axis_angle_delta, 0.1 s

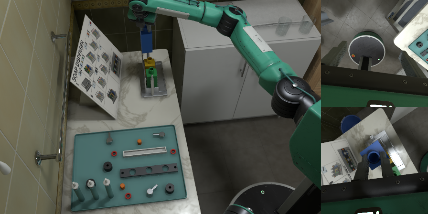R 220 -910 287, -26 -24 -94, -65 76 -1, 23. L 578 -17 360, 0 0 -100, 0 -100 0, 110. Base. Camera 793 47 1175, -34 -50 -79, -83 56 0

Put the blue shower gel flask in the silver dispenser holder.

right position: -1.5 -1.0 -3.5; rotation: 0.02 0.02 -1.00 3.0; gripper: 1.2
left position: 0.0 0.0 0.0; rotation: -0.75 -0.66 0.00 0.1
